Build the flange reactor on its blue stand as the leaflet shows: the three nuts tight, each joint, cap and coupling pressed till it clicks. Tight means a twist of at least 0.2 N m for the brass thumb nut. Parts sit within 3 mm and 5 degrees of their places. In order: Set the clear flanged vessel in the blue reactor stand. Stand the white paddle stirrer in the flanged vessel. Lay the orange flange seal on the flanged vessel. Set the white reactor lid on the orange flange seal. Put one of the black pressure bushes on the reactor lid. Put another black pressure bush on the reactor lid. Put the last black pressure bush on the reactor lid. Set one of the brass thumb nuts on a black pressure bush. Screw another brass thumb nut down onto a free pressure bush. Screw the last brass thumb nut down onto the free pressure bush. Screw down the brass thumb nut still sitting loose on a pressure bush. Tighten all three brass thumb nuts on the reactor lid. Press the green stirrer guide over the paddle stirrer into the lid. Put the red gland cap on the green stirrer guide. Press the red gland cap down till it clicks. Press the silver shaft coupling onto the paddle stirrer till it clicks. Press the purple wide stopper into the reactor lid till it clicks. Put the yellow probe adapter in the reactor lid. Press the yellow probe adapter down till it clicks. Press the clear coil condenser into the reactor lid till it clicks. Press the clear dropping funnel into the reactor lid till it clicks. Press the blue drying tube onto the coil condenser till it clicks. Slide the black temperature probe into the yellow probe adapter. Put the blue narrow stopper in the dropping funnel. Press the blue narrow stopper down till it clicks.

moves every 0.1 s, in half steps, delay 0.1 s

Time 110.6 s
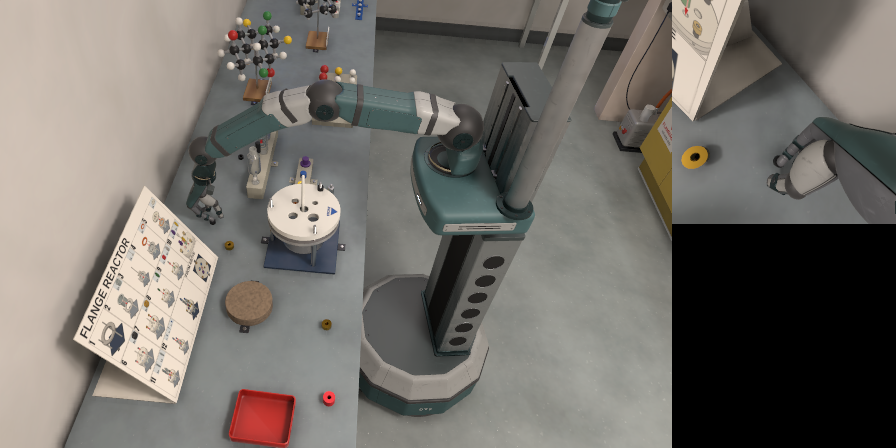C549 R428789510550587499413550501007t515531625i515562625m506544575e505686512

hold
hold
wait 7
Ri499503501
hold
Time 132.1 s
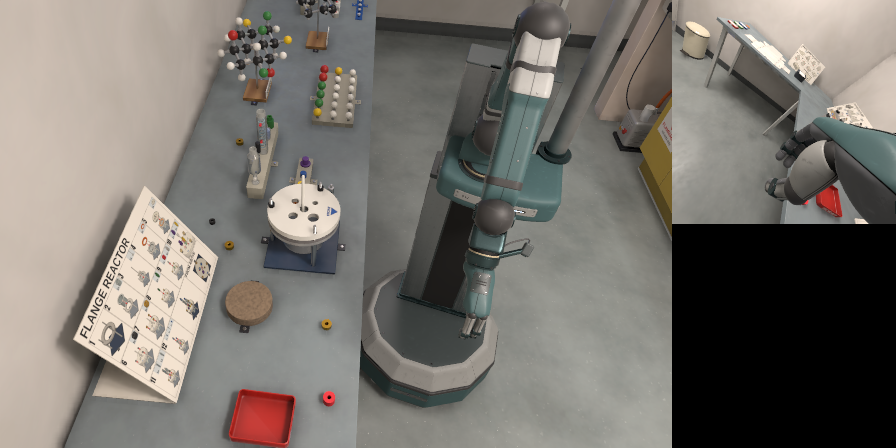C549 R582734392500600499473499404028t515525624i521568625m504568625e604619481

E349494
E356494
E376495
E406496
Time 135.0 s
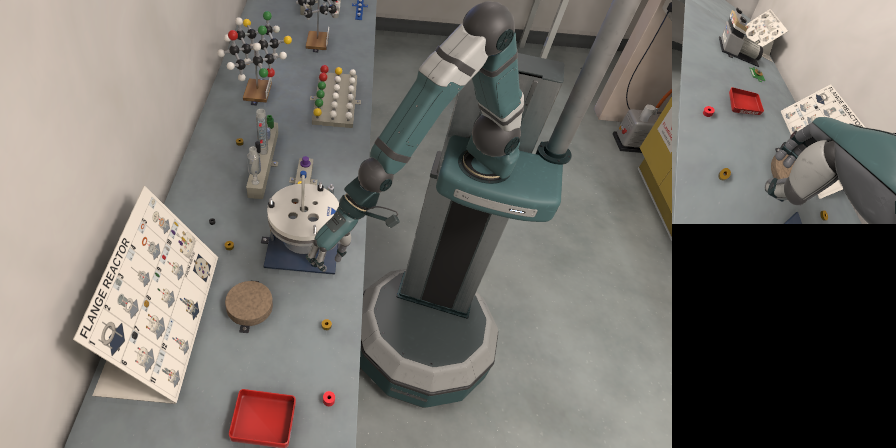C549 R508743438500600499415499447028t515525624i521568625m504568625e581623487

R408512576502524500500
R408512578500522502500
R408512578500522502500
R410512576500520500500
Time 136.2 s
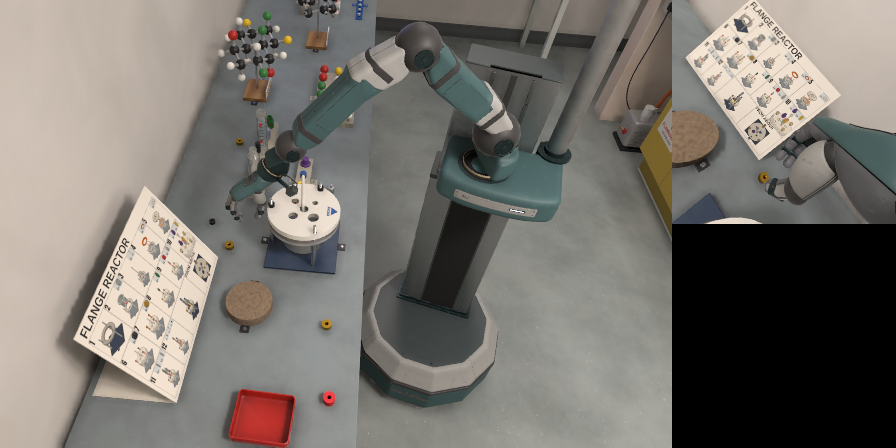C549 R455754482500600500401500486028t515525624i521568625m504568625e548643498

R433560571502512502500
R433560571500512502500
R435562571500512500500
R436562569500512502500
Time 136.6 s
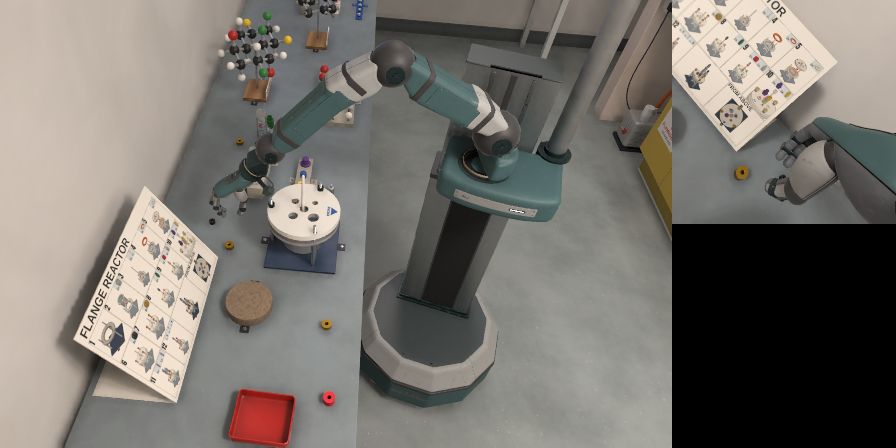C549 R442767496500600501400500495028t515525624i521568625m504568625e537657504

R434560569500512502500
R436556567500510502500
R449546555500508502500
R464534540500506502500
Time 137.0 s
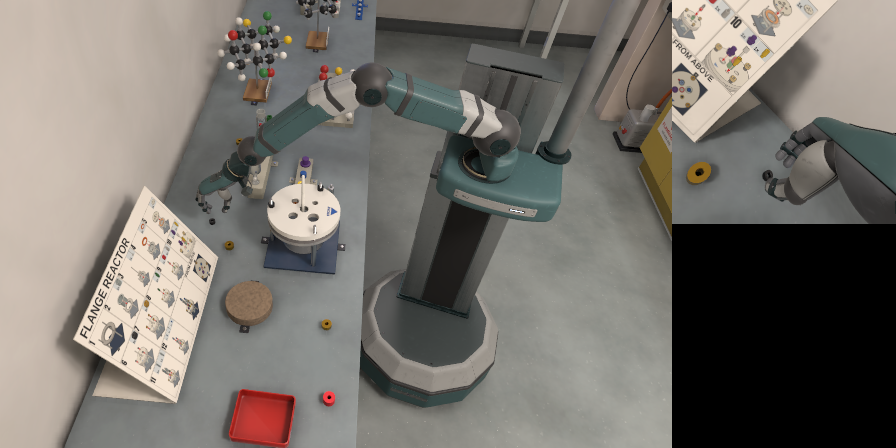C549 R429778509500600500400500502028t515525624i521568625m504568625e530675509

R482518521
hold
hold
hold
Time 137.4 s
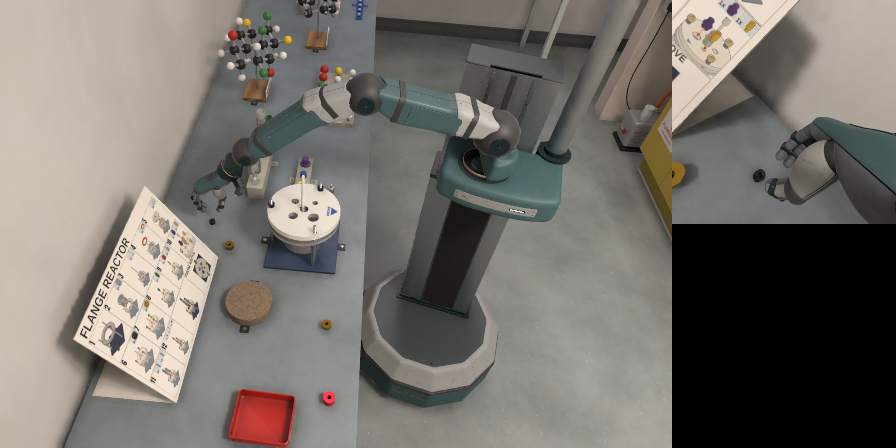C549 R426781511499600500400499504028t515525624i521568625m504568625e529679510

hold
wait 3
R499512496
R495528493
R495544493500500498500
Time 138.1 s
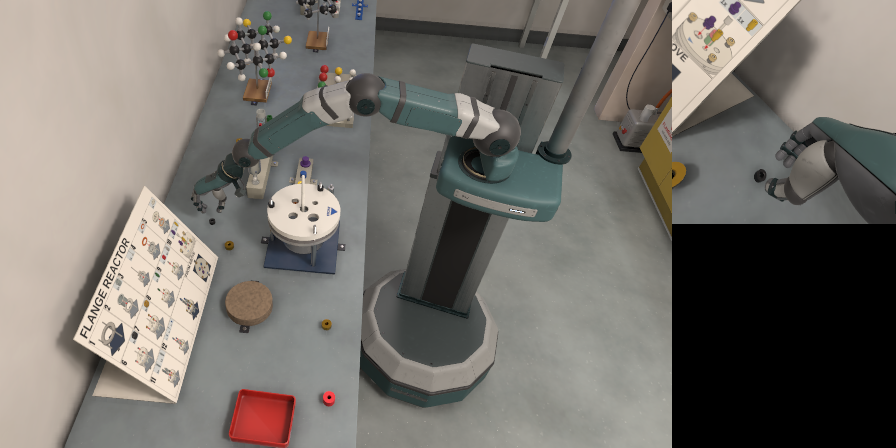C549 R426783510499600500400499504028t515525624i521568625m504568625e528681510

R495546495
R498540498
R498530498500500500500
R500518500
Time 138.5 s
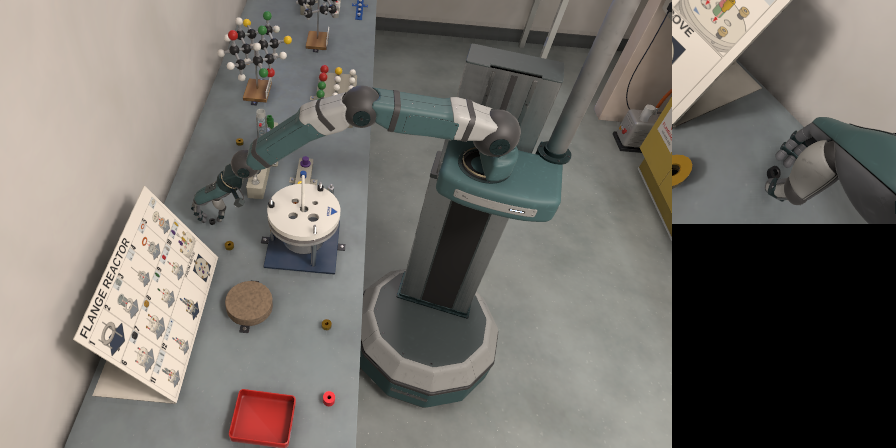C549 R425792510500600500400500503028t515525624i521568625m504568625e527688510

R500506500
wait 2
Rt500505500i500496500m500495500
hold
Ri500495500
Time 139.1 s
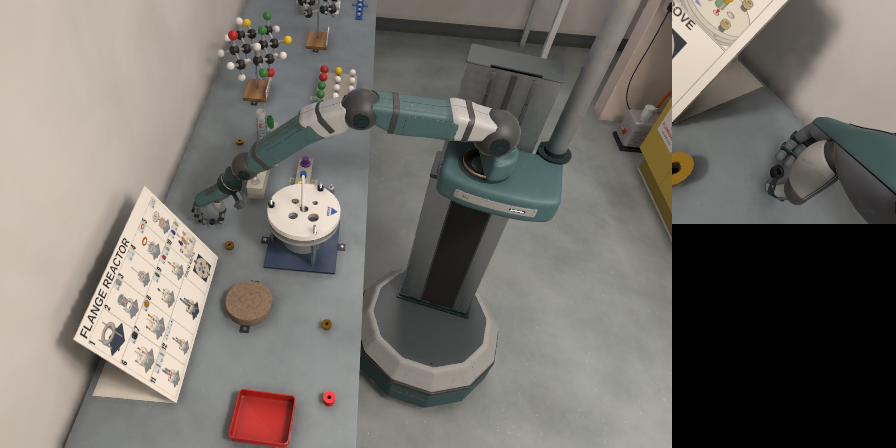C549 R425792510500600500400500504024t515527624i521567625m504566625e526689510

Rt500504500i500495500m500495500
Rt500504500i500495500
Rt500504500
Rt500503499
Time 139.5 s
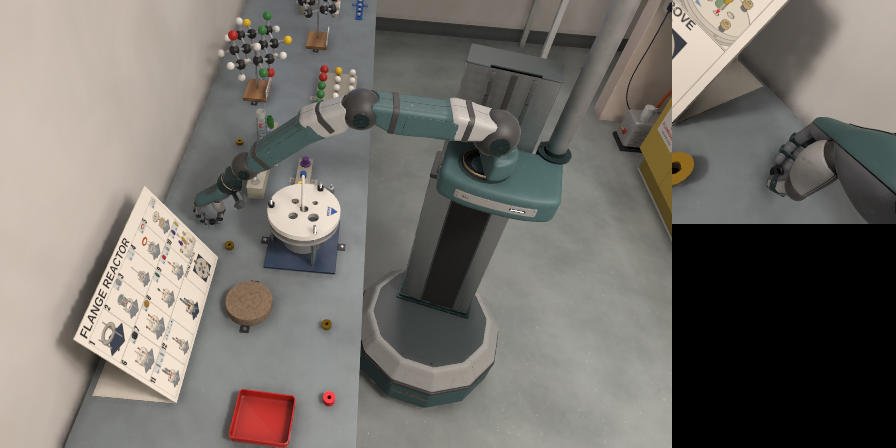C549 R425792510500600500400500504015t515531625i521561625m504560625e527689510

Rt501507498i499496499m500498499
Rt501508498i499495498m500497499
hold
R502498500
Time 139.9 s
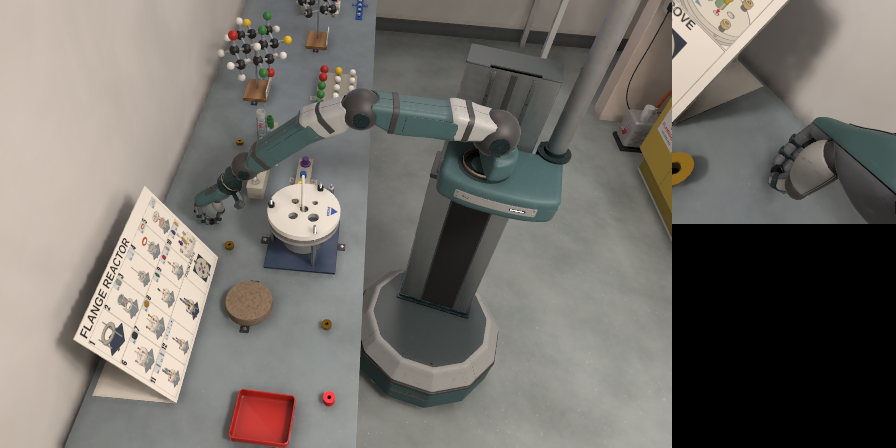C549 R425792510500600500400500503010t515534624i521559625m504559625e526689510

R503476496t500505499i500496499
R508452491500498500500t500504499
R525434474500496500500t500504499i500497500m500499500
R543428457500494500500i500497499
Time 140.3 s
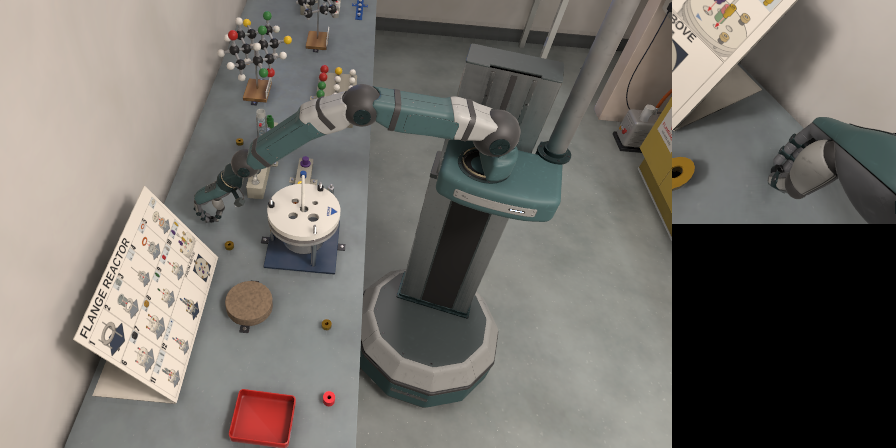C549 R427786508500600500400500503010t515534624i521559625m504559625e528680509

R556426444500492500500
R563428437500490500500t500505499
R569428438500488498500t500506498i500496499m501498499
R571428440500488498500
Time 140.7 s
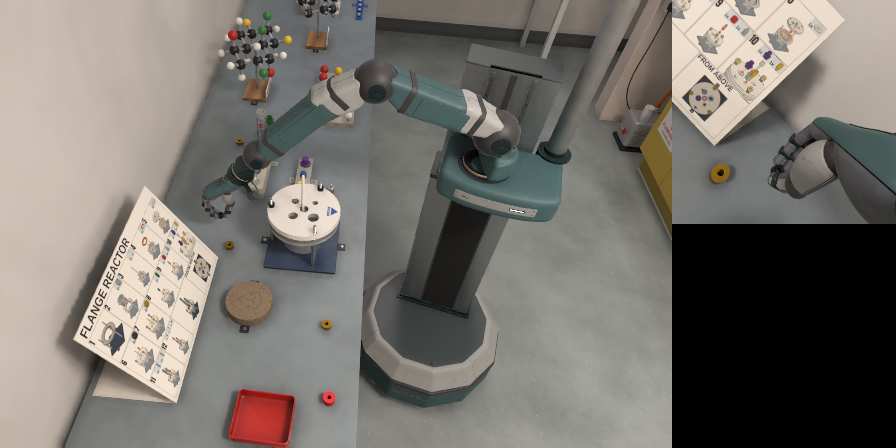C549 R439771497499600500400499496010t515534624i521559625m504559625e536659504

R572428443500490498500t500507498i499495499m500497499
R576430443498490498500
R580434444500490498500
R584438445500488498500
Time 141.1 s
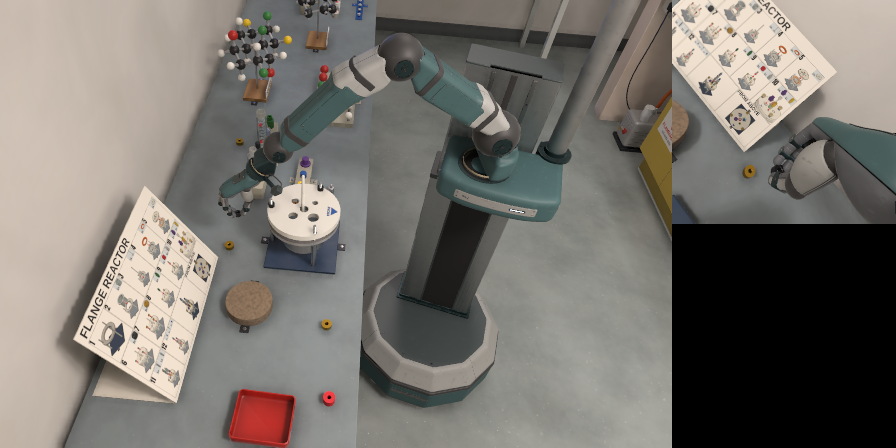C549 R454757486500600500401500489010t515534624i521559625m504559625e549642499

R591450448500488498500
R599460452500490498500
R604474457498490498500
R609484462500488498500
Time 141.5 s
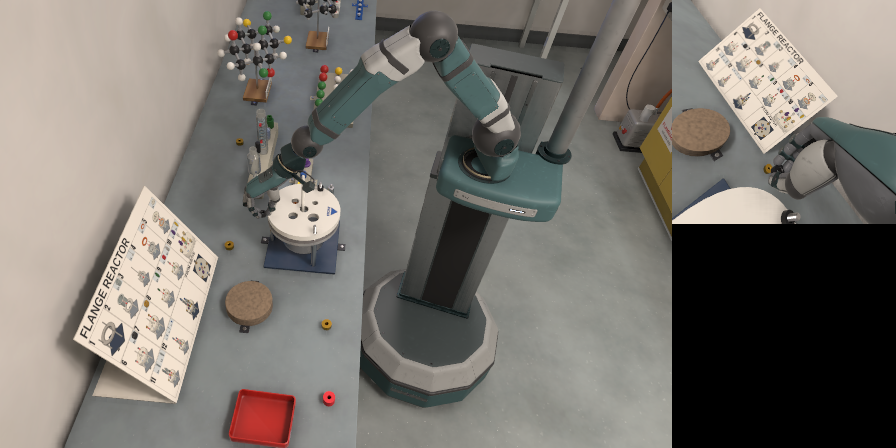C549 R473747477499600500402500481010t515534624i521559625m504559625e563630497

R610492466500488498500
R608494470500488498500t501506499
R588498476500490498500
R565500482
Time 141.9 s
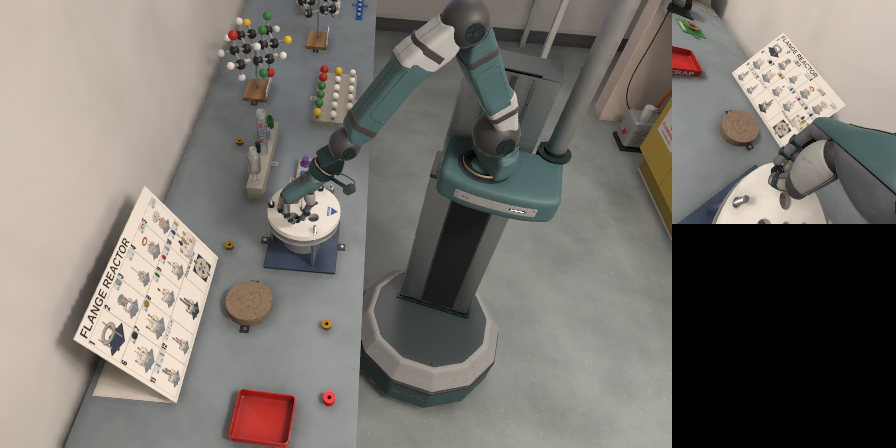C549 R495745471500600500404500473010t515534624i521558625m504559625e576623497

R535500488498496498500t500504499i500497499m501498499
Rt500503499i500498499m501499499
hold
R500502498500500500500t500502500i500499500m500499500
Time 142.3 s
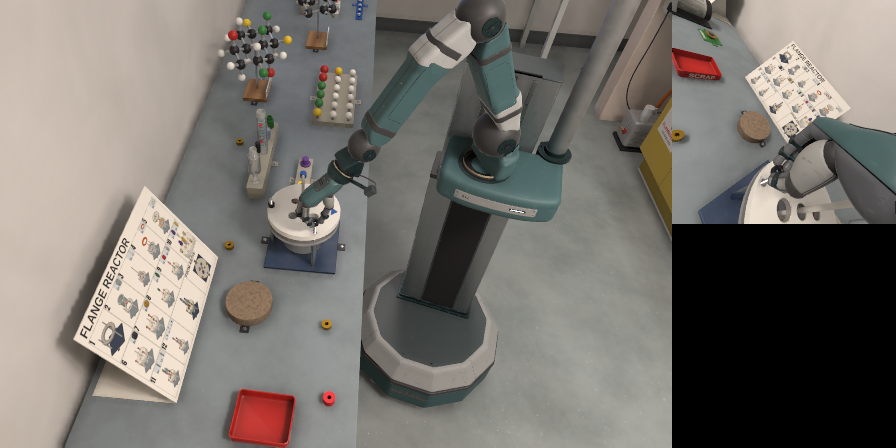C549 R502745469500600500404500471011t515533624i521558625m504559625e579622497

Rt500504499
R500500500t501505498i500497499
Rt500504499i500498499
R497506506500502500500m500498499
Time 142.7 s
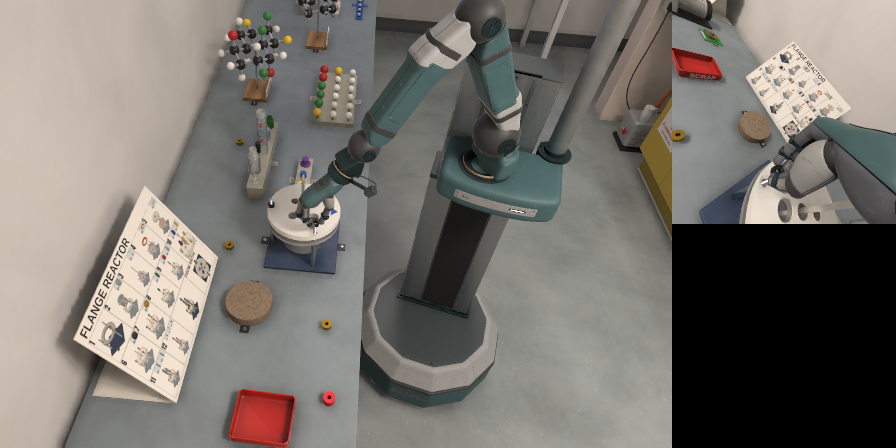C549 R502745469500600500404500471011t515533624i521559625m504559626e579622497

R498514510i500497499
R498518510500502500500t501505499
R499520506
R500526502t501504499
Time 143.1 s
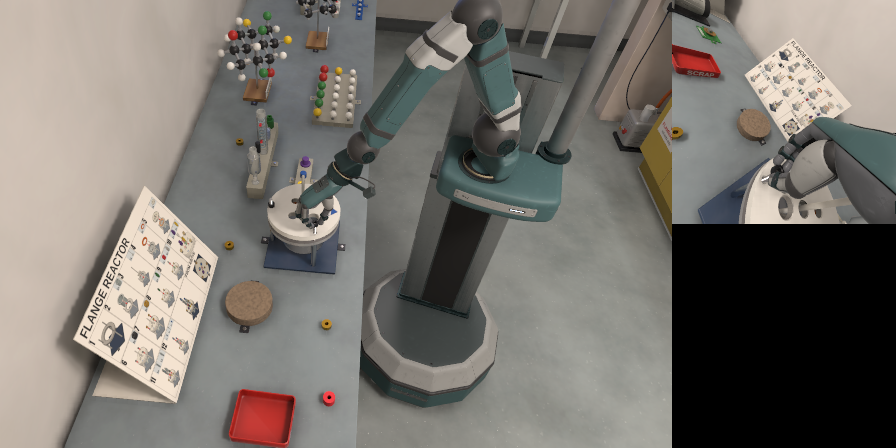C549 R501748471500600500404500472011t515533624i521559625m504559625e576623496

R500530502t500503499i500498499
R498528500
R500524500
R500514500t501506498i499497499m500498499
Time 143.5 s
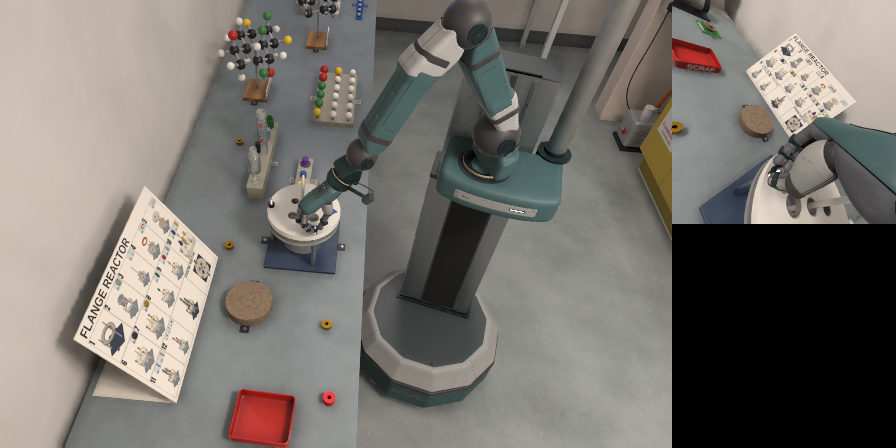C549 R501754471500600500404500472011t515533624i521558625m504559625e571626495

R500506500t501507498
Rt501507498i500496499m500497499
R500500500i500496499
Rt500505499i500497499m500498499
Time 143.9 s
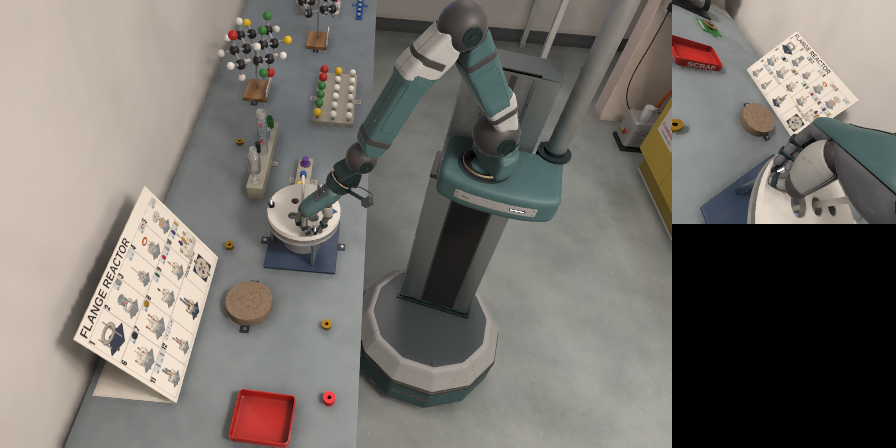C549 R501755471500600500404500472010t515534624i521558625m504558625e570626495

Rt500502500i499499500m500499500
R500494500t500499500i500502500m500501500
R500478500t500497500i500504500m500504500
R500458500t500495500i500505500m500506500
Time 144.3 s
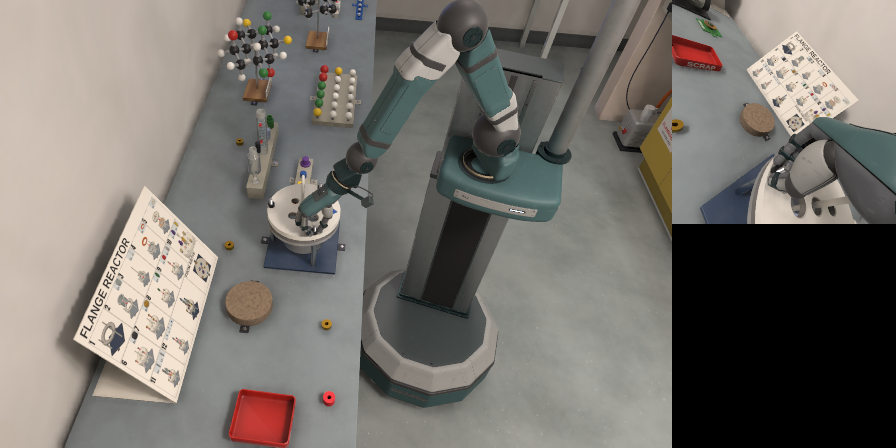C549 R501754471500600500404500472012t515532624i521560625m504559625e572625495

R494448501t500487500i500513500m500514500
R483448503t500489500
R458466506502502500500t500493500
R435486512504502501500
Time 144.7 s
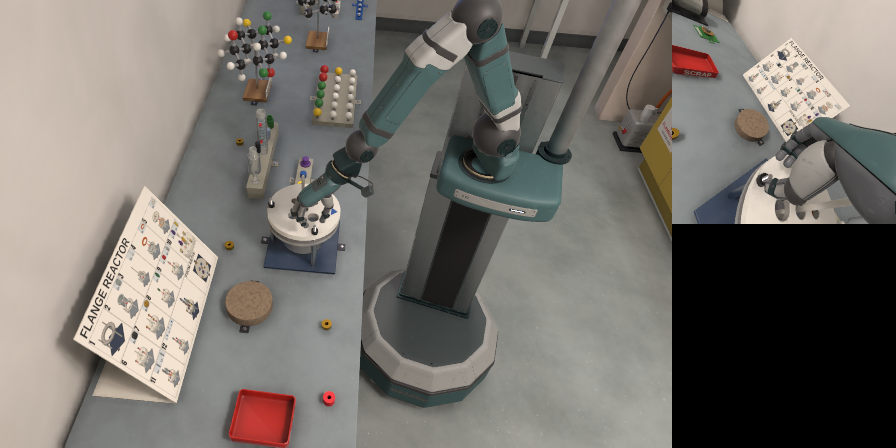C549 R500745471500600500404500472033t515522625i521570625m504571625e578622497

R411500519506502503500
R399504527506502503500
R408504541506504503500
R428504557507504503500
